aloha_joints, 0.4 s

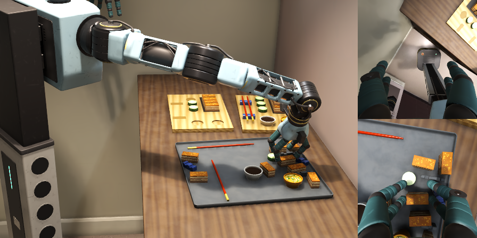R joints 85 70 -113 46 130 -72 -13, 460 -570 42, 12 32 -94, 93 -37 0, 38, tips 19 -28 131, 19 26 131, -19 31 131, -19 -31 131. L joints 148 59 -117 122 -54 97 -32, 349 217 336, 0 0 -100, 0 -100 0, 112, tips 19 66 131, 19 -66 131, -19 -66 131, -19 66 131. Torso joints 734. Base. Camera -676 -1403 789, 59 69 -43, 76 -65 2
[2.589, 1.036, -2.045, 2.122, -0.940, 1.694, -0.566, 1.00, 0.019, 0.066, 0.131, 0.019, -0.066, 0.131, -0.019, -0.066, 0.131, -0.019, 0.066, 0.131, 1.480, 1.219, -1.972, 0.799, 2.263, -1.262, -0.219, 0.34, 0.019, -0.028, 0.131, 0.019, 0.026, 0.131, -0.019, 0.031, 0.131, -0.019, -0.031, 0.131, 0.734, 0.000, 0.000, 0.000]

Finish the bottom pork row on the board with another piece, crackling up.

[2.589, 1.037, -2.045, 2.123, -0.941, 1.694, -0.566, 1.00, 0.019, 0.066, 0.131, 0.019, -0.066, 0.131, -0.019, -0.066, 0.131, -0.019, 0.066, 0.131, 1.666, 1.326, -1.939, 1.063, 2.084, -1.322, 0.022, 0.36, 0.019, -0.028, 0.131, 0.019, 0.028, 0.131, -0.019, 0.026, 0.131, -0.019, -0.026, 0.131, 0.734, 0.000, 0.000, 0.000]
